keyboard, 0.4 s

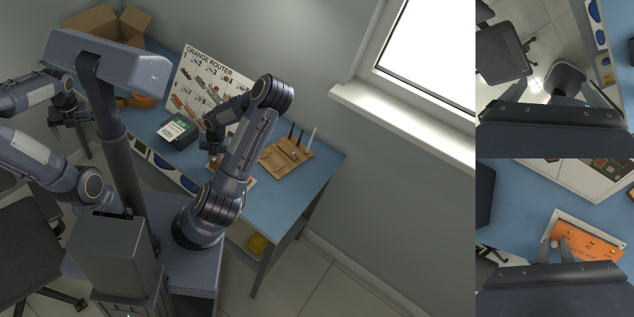R -1 1074 829, 0 100 0, 99 0 -15, 21. L -458 907 776, 0 100 0, 95 0 31, 110. Base. Camera 1119, 7 79 61, 100 -8 0

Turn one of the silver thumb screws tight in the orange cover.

R> q1 x11
